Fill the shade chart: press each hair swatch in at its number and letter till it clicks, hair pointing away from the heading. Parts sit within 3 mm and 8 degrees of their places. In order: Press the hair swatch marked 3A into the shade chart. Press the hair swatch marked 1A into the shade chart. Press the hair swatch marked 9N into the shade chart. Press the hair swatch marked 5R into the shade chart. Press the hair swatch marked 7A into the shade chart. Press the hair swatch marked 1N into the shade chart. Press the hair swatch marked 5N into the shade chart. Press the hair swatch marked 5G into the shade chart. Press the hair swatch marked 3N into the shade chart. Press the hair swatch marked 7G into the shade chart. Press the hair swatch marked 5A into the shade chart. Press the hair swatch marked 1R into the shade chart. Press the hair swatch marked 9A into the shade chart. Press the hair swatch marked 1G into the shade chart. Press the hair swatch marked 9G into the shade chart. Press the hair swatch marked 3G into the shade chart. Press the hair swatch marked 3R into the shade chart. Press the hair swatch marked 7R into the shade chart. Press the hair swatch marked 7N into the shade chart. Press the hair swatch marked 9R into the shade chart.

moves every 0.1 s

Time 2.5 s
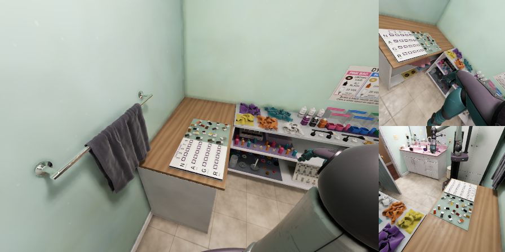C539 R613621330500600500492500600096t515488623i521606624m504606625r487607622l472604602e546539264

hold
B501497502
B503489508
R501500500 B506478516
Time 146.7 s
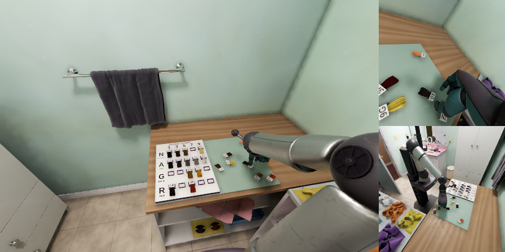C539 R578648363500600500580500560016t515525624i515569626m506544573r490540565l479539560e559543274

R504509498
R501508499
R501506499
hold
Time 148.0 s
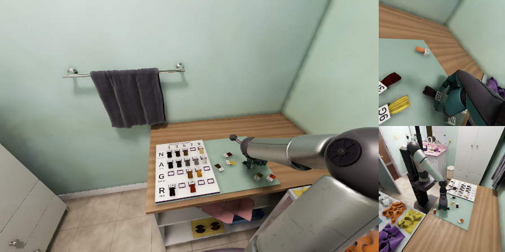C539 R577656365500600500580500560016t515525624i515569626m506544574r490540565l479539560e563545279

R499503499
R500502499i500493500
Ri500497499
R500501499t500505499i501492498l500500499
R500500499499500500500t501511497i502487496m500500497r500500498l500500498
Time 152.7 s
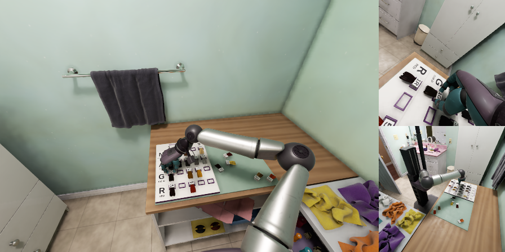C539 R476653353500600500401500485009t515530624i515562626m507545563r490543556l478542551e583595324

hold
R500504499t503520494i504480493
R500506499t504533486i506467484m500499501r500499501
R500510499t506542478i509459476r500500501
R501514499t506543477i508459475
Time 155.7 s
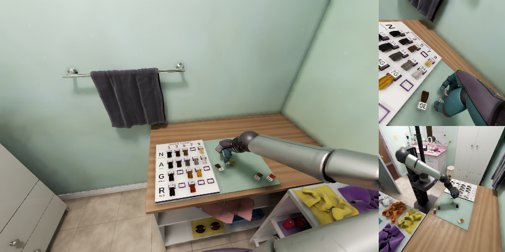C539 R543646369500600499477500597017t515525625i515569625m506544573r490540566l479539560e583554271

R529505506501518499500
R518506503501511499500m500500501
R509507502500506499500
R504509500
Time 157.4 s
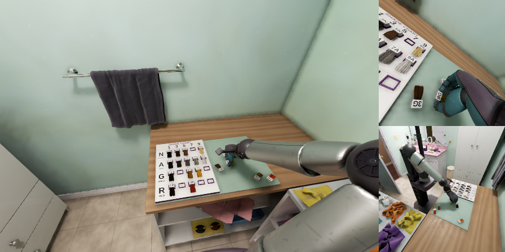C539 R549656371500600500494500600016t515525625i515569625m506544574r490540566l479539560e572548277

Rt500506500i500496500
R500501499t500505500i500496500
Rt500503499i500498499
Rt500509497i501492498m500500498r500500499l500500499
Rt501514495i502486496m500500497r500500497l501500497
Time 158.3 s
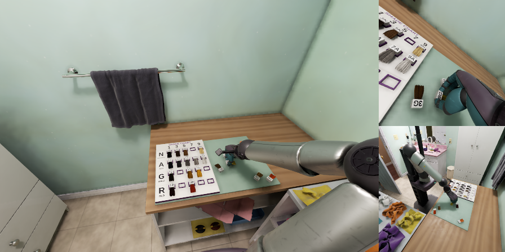C539 R549657370500600500494500600008t515531624i515564625m506544570r491540561l480539555e571548278

Rm500500497r500500497
R499500499m500500497r499500497l500500498
hold
Rm500500497r499501498l500501498
hold
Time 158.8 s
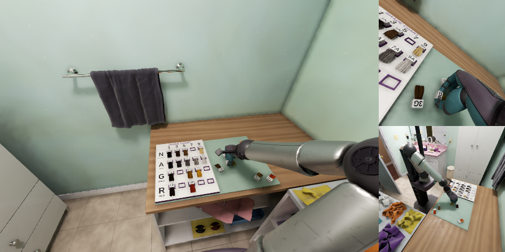C539 R549657370500600500494500600008t515531624i515564625m507544566r490540558l479540553e571548278

hold
R500489500m500501498r500501499l500501499
R499478499500501500500
R495468498501507500500
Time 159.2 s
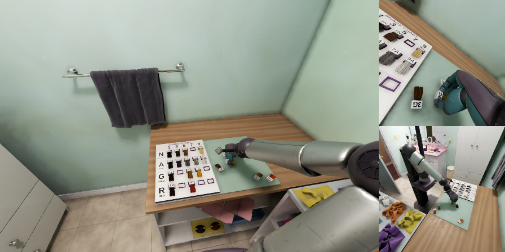C539 R549655370500600500494500600008t515531624i515564625m507545563r490541557l479541552e572548276

R490465495500516500500m500500499r500501499l500501499e466482480
R479469491500529500500e439475485
R471474489499542501500e430477490
R465481487500551500500r500502499e439485500
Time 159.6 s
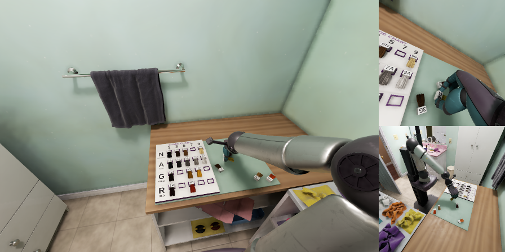C539 R544645369500600499519501598008t515531624i515564625m507545563r490542556l478542551e557542271

R463487486501556500500e461495513
R462493486502560499500e481503531
R461498486502561499500e491510548
R463502487501557499500e494515557
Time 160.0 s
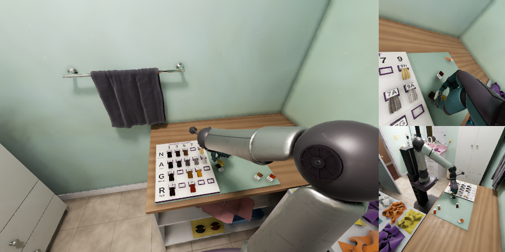C539 R532642364499600500572501570008t515531624i515564625m507545563r490543556l478542551e548541278

R467505487500550499500
R474508489500541499500
R480511491499532499500
R486512493499522500500
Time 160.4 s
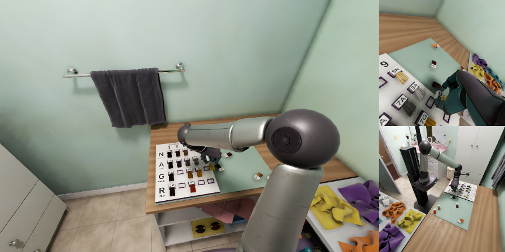C539 R522645361500600501597500525008t515531624i515564625m507545563r490543556l478542551e545546292

R491513495499514500500
R496512497
R498511498
R500509499
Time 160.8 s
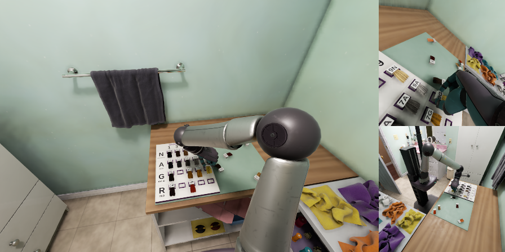C539 R521649360500600500599500517008t515531624i515564625m507545563r490543556l478542551e544548298

R500507499
hold
hold
hold
hold
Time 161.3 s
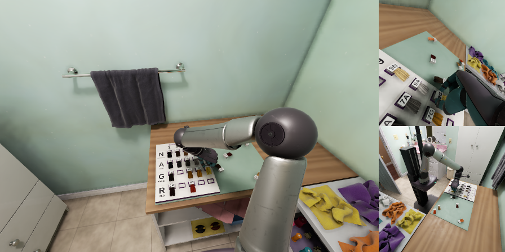C539 R521650360500600500599500517008t515531624i515564625m507545563r490543556l478542551e544549299

hold
hold
hold
R502499499
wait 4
R500502500501501500500
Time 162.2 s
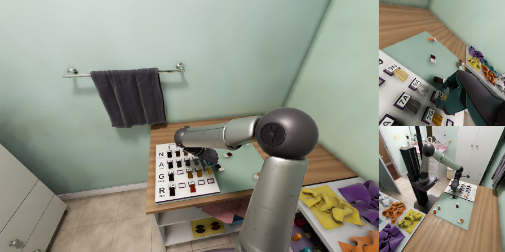C539 R521650360500600500599500517008t515531624i515564625m507545563r490543556l478542551e544549299

R499505501
R499508501
R500509500
R501507499
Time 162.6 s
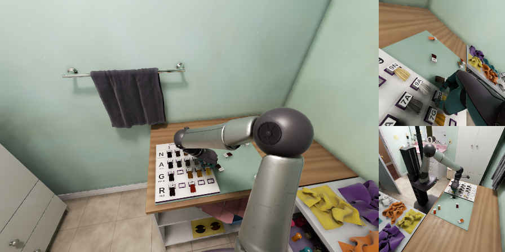C539 R521653360500600501599500516008t515531624i515564625m507545563r490543556l478542551e544550301

R501505499
Re503503504
hold
hold
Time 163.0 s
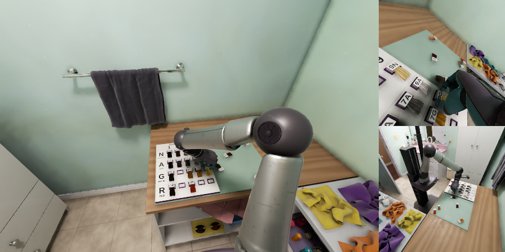C539 R521653360500600501599500516008t515531624i515564625m507545563r490543556l478542551e544550302

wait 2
R501504499t503520493i503482494m500500501r500500501l500500501
R501506499t505533485i506469486r500499501
R501510499t506542478i508461478
R501513499t506542478
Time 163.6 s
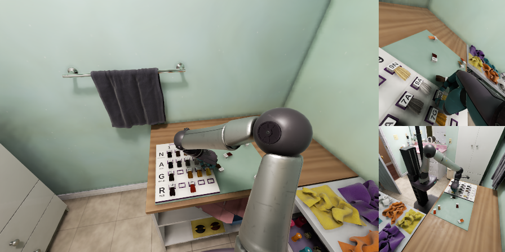C538 R520654361500600501599500516007t515532624i515564625m507545563r490543557l478542551e544551302

R501515499i509460477
R501516499t506541477i508460478m500500499r499501499l501500499
R502516499
R502516499
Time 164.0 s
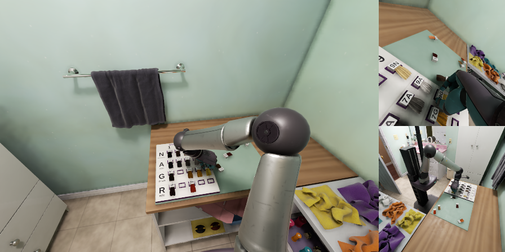C538 R520654361500600502599499516006t515534623i515565624m507545563r490543556l478542551e544551304

hold
hold
R502508499t504532486i506468486
R502502499t501511497i502488497
R502499499t500499500i500501500
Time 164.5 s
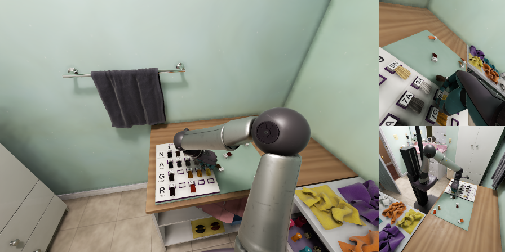C538 R520654361500600501599499516008t514532624i515565625m507545562r490543556l478542551e544551303

R502496499t500497500i500504500
R502489499
R505481499499499500500
R519478496500492500500i500499500e509486473
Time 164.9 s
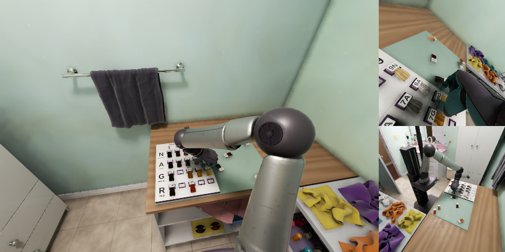C539 R521651360500600500599500516012t514529623i515568624m507545562r490543556l478542551e544550300

R536482493500484500500t500497500m500499502r500499502l500499501
R548489491500479500500t500496501i500499501m500499506r500498504l500498504
R551495491500477500500i500501501m500500507r501497505l501498506
R541500492500482500500m500501507r500499506l500500504
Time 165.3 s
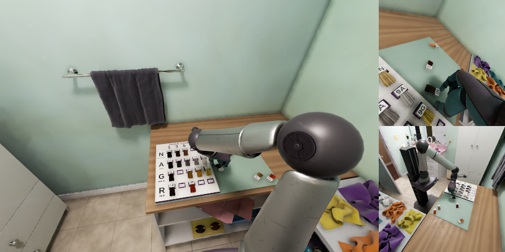C539 R534647358500600500593500536015t514526624i515568625m507544568r490541560l478540555e547544287

R528504494500487500500t501499500i500501500m500498504l500500502
R515507496m500499504r500501503l500500502
R507509498m500500503r500500502
R504508499m500500502r500500502
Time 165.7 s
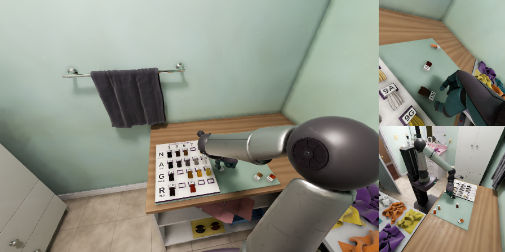C539 R539649357500600500590500544016t515525624i515569625m507543573r490541564l478540557e548542281

R502507499m499501502l500500502
Rr500499501
Rr500499501l501500501
Rl501499501
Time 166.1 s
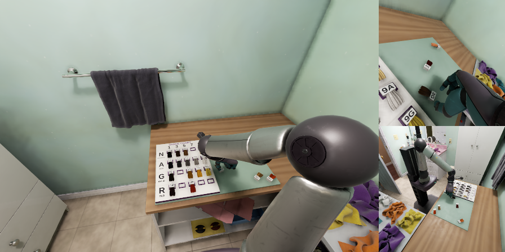C539 R540651357500600500590500544016t515525624i515569625m506544574r490540566l479539560e548542283

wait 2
R498505503
R497511506
R497515507
R498515505e507508519
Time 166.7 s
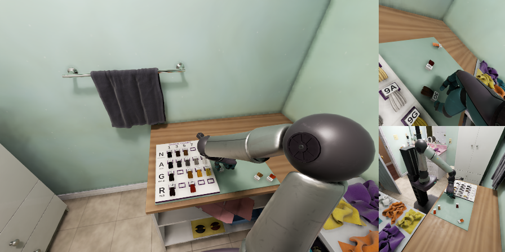C539 R539653359500600500590500544016t515525624i515569625m506544574r490540566l479539560e549544286

R499511502
Rt500504500i500495500
R500503499
R500502499t500504500i500495500
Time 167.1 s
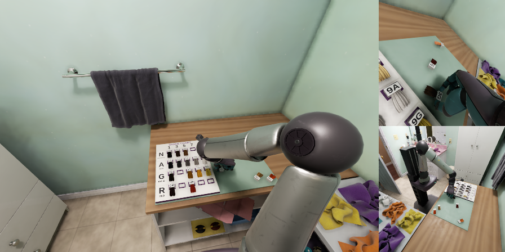C539 R539656360500600500590500544012t515528624i515566626m506544575r490540566l479539560e550545289

Rt500504500i500495500
Rt500499500i500499500
Rt500505499i500493498m500500499r500500499l500500499
Rt501511497i502488496m500500497r500500497l500500497
Rt501516496i502485495l501500497
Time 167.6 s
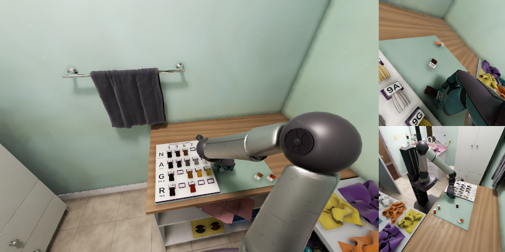C539 R538657360500600500590500544009t515529624i515563625m506544573r490540564l479539558e550545290

R501500499m500500497r500500497
R501498499t501516495i502485495m500500497r500500497l501501497
R501489499m500500497
R500479499500498500500m500500497r500500497
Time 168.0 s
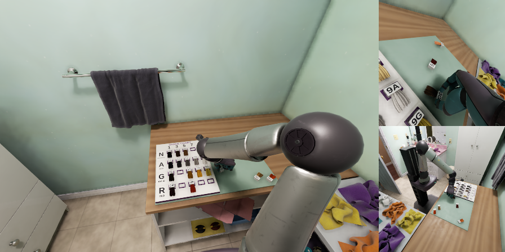C539 R539655359500600500590500544008t515530624i515563625m506544569r490540561l479540555e550545289

R496469499500492500500m500500497r500500497l500500498
R490465498500483500500
R481467497500469500500m500500497r500501497l500500498
R472473496500456500500
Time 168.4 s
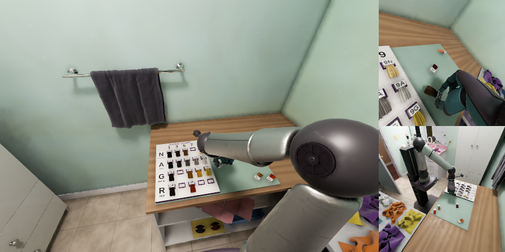C539 R535646359499600500579501561008t515530624i515563625m506544566r490540558l479540553e547541279

R466482496501446500500m500500497l500501499
R463489496501441500500
R464495496501442500500m500501498r499501499l500501499
R467497496501445500500e495498479
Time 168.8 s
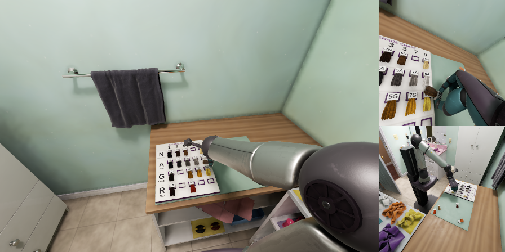C539 R525642358500600499538501593009t515530624i515563625m506545564r490541557l478541552e541538264

R469499497501447500500e512500492
R470499498501448500500m500500499r500502499l500501499e538505505
R469499498502447501500e568513519
R466497498502444501500e594526533
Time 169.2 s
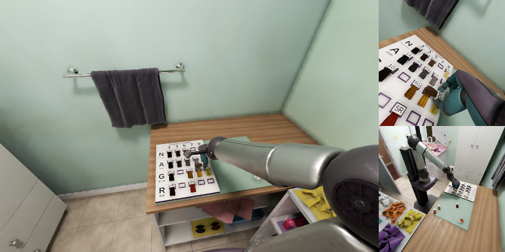C539 R514643357501600499476501597009t515530624i515563625m506545562r490543556l478542551e548539264

R464496497501441502500e610544547
R463497497501438501500e610563561
R462498497501437501500
R462500497501436501500
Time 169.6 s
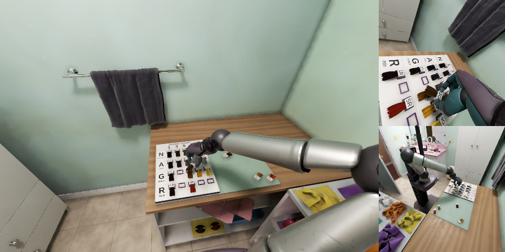C539 R502642356501600500422501563009t515530624i515563625m506545562r490543556l478542551e580554280

R462503496500437501500
R465506496500443501500
R469508496500451501500
R476509497500461500500
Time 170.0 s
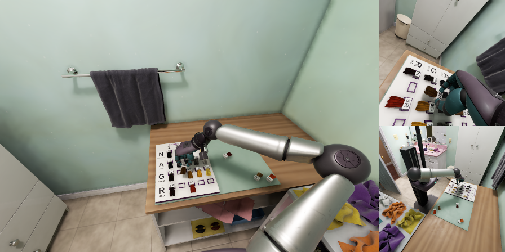C539 R493643355500600500401500514009t515530624i515563625m506545562r490543556l478542551e591578304

R482510497500470500500
R488511498500479500500
R492512498500487500500
R496511499
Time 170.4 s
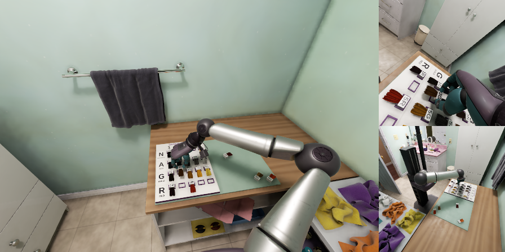C539 R488647355500600500401500485009t515530624i515563625m506545562r490543556l478542551e589586314

R498510499
R500508499
R500506499
hold
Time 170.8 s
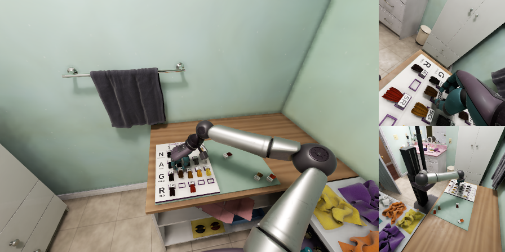C539 R488650355500600500401500484009t515530624i515563625m506545562r490543556l478542551e588588316

hold
hold
R500500499
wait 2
R500502498
R501505498
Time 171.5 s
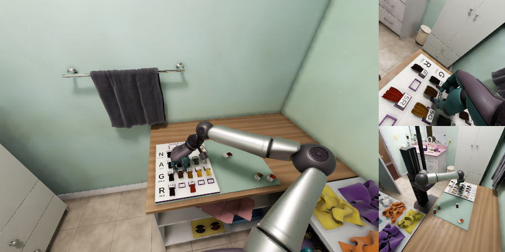C539 R487650355500600500401500484009t515530624i515563625m506545562r490543556l478542551e588588316

R501508498e502508503
R501509499e502508503
R500507499
R500505499
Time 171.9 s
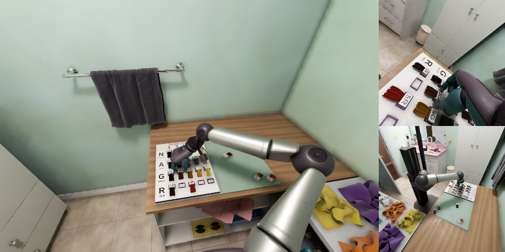C539 R488653354500600500401500484009t515530624i515563625m506545562r490543556l478542551e589590316

hold
hold
R500504499t503520494i503481494m500500501r500500501l501500501
R500506499t504532486i506469486
R500510499t506542478i508460477
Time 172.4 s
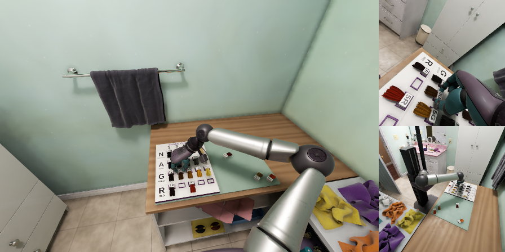C539 R487653354500600500401500484008t515530624i515562625m506545563r490543556l478542551e589590317

R500513499
R500515499t506542478r500500499
R500517499t506541478i508459476
hold
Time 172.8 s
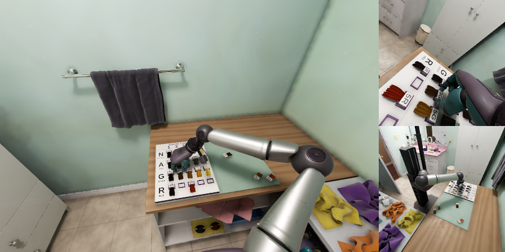C538 R487654355499600501401500484007t515532623i516562625m506545563r490543556l478542551e588591317

hold
hold
R500508499t504532486i506468485
R500502499t501512497i502488497
R500499499t500499500i500501500
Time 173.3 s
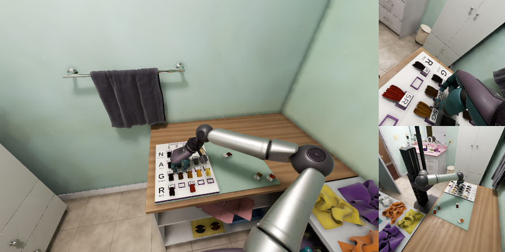C538 R487654355500600501401500484009t515530623i516563625m506545563r490543556l478542551e588591317

R501496499t500497500i500503500
R501489499t500497500i500504500
R502481499
R509477503500505500500
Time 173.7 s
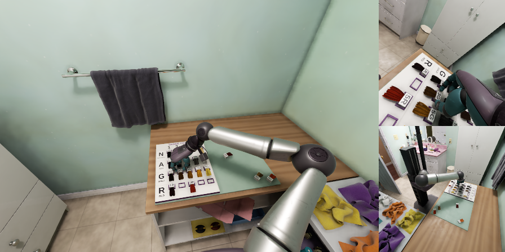C539 R488650354500600500401500484014t514527624i516567625m506545563r490543556l478542551e589589316

R520480508500511500500t501498500m500499504r500498503l500500502
R538484516500521500500i499501500m500500506r500498507l501498505e521487469
R554489523500529501500t500498501m500500506l500499503
R566493529500536500500m500500503r500499503l501498505
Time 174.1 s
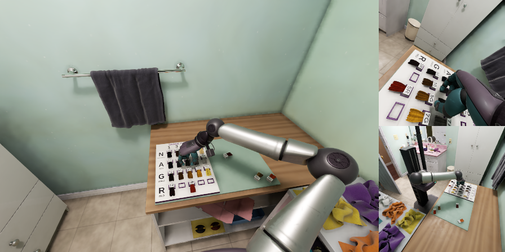C539 R497646359500600500400500501016t515526624i515568625m506545568r490541562l479540555e594585308

R572496531500540500500m500500502r500500502l500499504
R574498532500541500500m500500502r500500502l500498503
R575499533500542500500m500500502r500500502l500500502
R576500534500542500500m500500502r500500502l500500501e504476460
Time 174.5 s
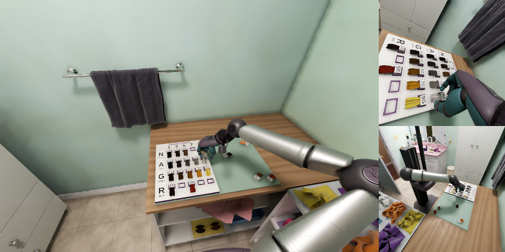C539 R521645370500600499412500548016t515525625i515568625m506544571r490540564l479539559e600578293

R575501533501542500500i500501500m500500502r500500502e498476466
R569502529501538500500m500500502e495478474
R559503525501533499500m500500502e491480482
R547504520501526499500e491484490
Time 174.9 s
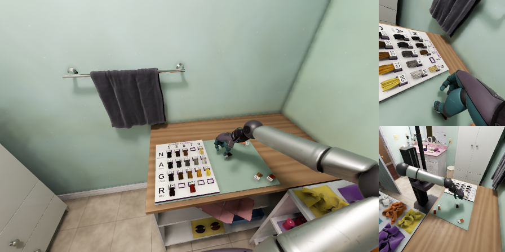C539 R542646380499600500438500578017t515525625i515570625m506544573r490540566l478539559e599572284

R536505515500520499500i500499500e491488495
R524506510500513500500m500500501e494492499
R515507506500508500500e496496501
R507507503e498498502
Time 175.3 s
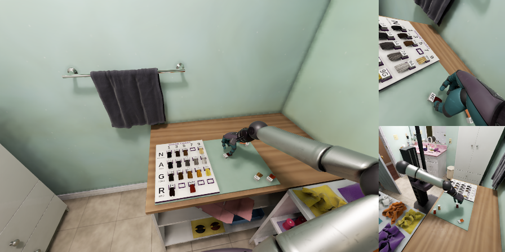C539 R550648383499600500450500587016t515525625i515569625m507544574r490540566l478539559e597569282

R503508500e499500502
R500507499e500501502
R500506499e500501502
Re500501501
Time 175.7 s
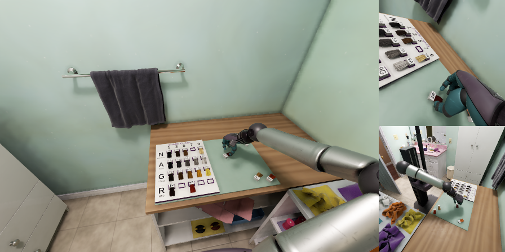C539 R550651383500600500451500587016t515525625i515569625m507544574r490540566l478539559e597569283

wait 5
R499500499
hold
hold
R496505497
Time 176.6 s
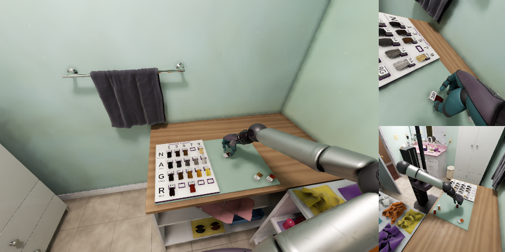C539 R550651383500600500451500587016t515525625i515569625m507544574r490540566l478539559e597569283

R493510496
R492514496
R494514497
R497511498
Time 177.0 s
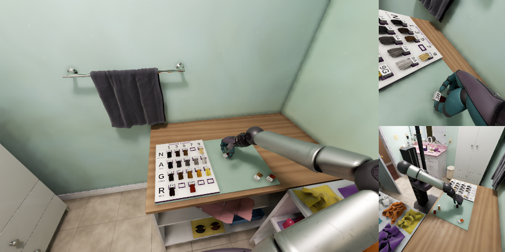C539 R548655383500600500451500587016t515525625i515569625m507544574r490540566l478539559e596569285

Rt500506500i500496500
R500504499
R500502499i500496500
Rt500505500i500496500
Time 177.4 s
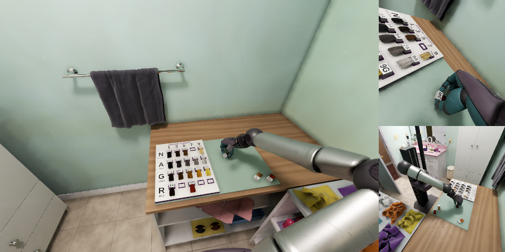C539 R548657383500600500451500587010t515530625i515565625m507544574r490540566l478539559e596569285

Rt500503499i500498500
Rt501509497i501492498m500500498r500500498l501500498
Rt501514495i502487496m500500497r500500497
Rt501515495i502486495m500500497l501500497
Rt501515495i502485495m500500497r500500497
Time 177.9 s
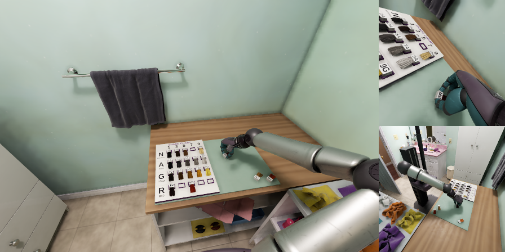C539 R548657382500600500451500587008t515531624i515564625m507544571r490540563l479539557e596569285

R500498499m500500497r500500497l501500497
R500489499m500500497r500500497
R498478498500502499500m500500497r500500497l500500498
R491468492500508499500m500500497r500500497l500500498
